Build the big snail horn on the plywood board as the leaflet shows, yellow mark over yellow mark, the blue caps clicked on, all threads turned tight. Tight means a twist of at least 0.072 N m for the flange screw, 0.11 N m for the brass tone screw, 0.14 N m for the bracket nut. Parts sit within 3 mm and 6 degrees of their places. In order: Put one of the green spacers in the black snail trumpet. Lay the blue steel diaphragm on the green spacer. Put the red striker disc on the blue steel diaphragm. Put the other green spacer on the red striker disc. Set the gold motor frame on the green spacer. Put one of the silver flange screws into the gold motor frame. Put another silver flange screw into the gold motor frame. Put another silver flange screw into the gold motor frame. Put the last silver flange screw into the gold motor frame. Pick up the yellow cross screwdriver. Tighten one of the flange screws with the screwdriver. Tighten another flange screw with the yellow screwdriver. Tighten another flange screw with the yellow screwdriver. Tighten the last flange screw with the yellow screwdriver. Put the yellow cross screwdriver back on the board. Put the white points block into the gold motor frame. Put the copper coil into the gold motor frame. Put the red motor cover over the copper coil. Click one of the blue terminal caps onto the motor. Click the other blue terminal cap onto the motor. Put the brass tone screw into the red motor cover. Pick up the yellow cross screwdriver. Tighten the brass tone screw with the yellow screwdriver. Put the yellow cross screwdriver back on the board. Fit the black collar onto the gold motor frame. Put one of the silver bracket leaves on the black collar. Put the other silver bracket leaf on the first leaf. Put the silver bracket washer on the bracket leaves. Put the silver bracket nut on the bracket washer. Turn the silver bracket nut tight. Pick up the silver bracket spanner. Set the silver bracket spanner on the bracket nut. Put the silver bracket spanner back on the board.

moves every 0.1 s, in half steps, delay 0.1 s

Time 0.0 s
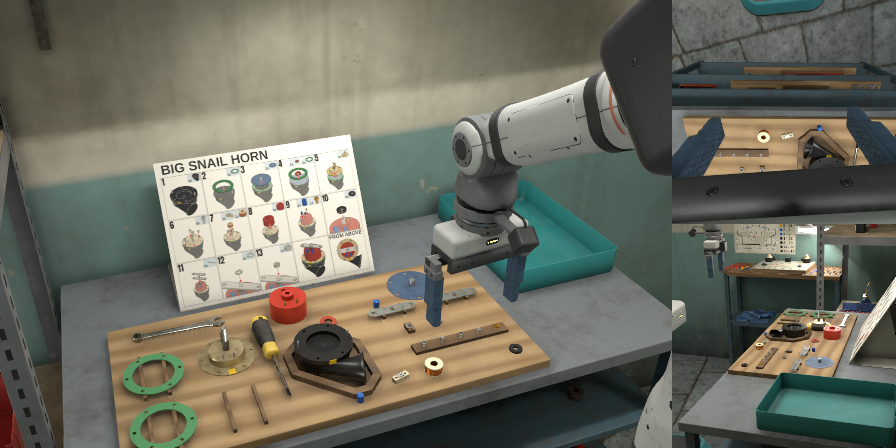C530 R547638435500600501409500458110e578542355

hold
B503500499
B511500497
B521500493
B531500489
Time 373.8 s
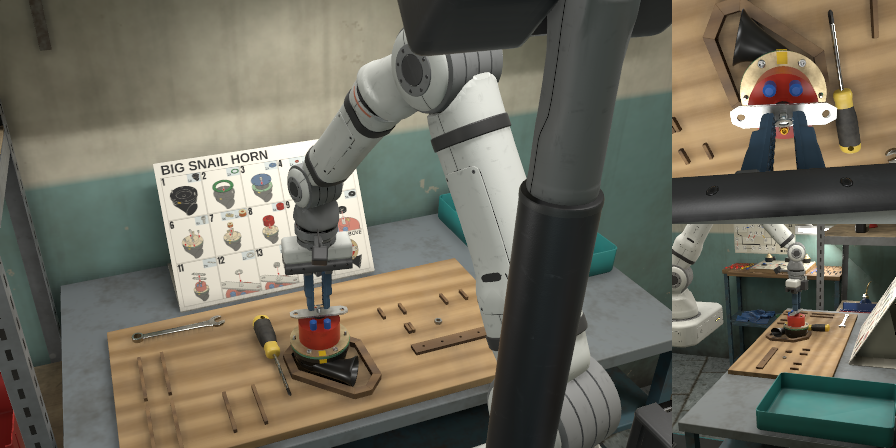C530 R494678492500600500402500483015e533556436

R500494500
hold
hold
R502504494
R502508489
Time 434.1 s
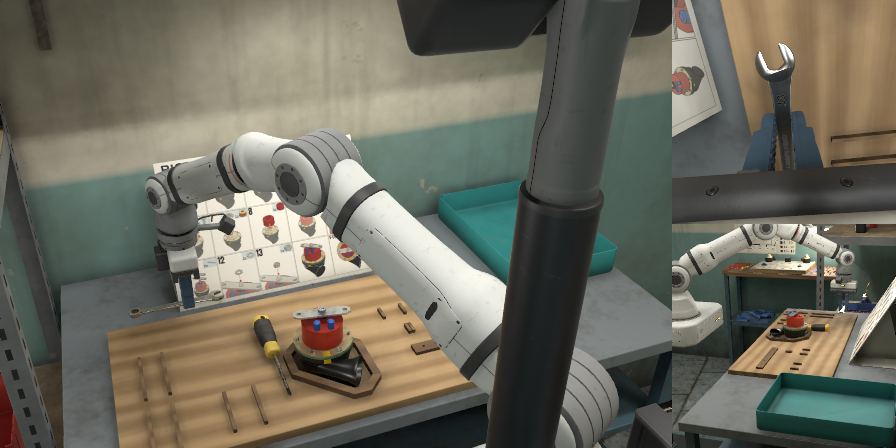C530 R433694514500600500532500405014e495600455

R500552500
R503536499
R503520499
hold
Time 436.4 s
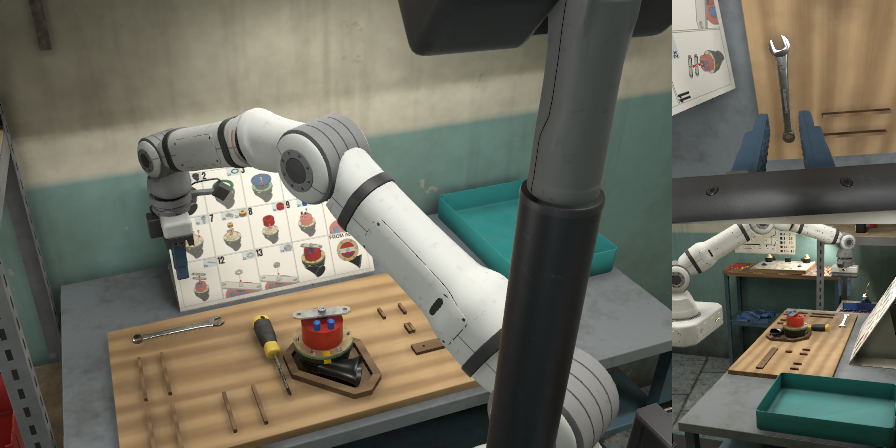C530 R432673514500600501534501406026e499592452

R500494500
hold
hold
hold
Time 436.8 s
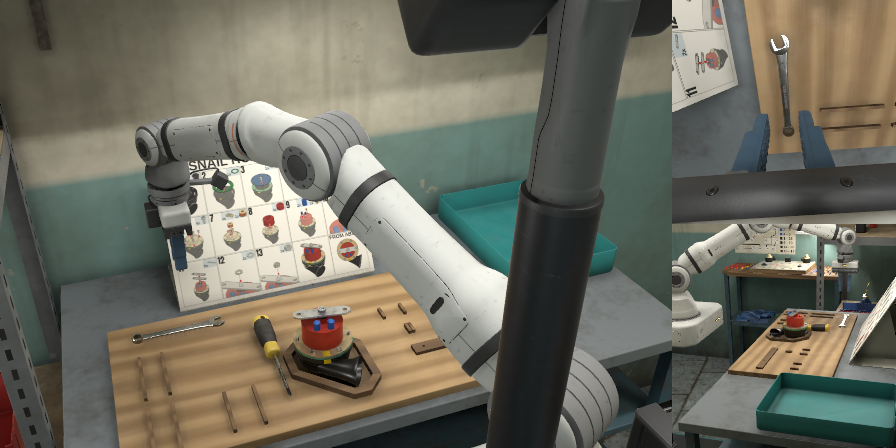C530 R432670514500600501534501406026e499591452

hold
hold
hold
hold
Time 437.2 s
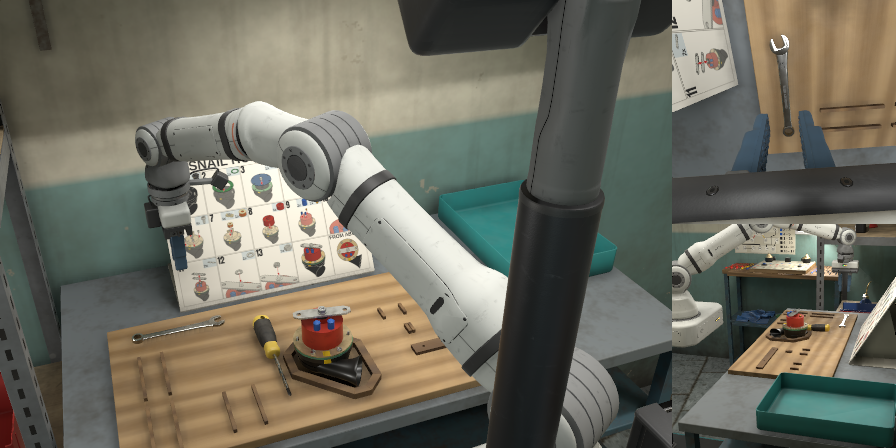C530 R432670514500600500534501406026e499591452

hold
hold
hold
hold
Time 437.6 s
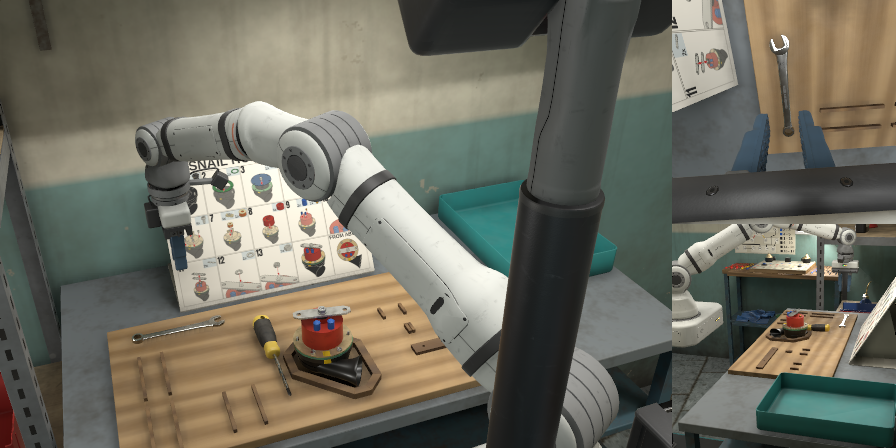C530 R432670514500600500534501406026e499591452

done
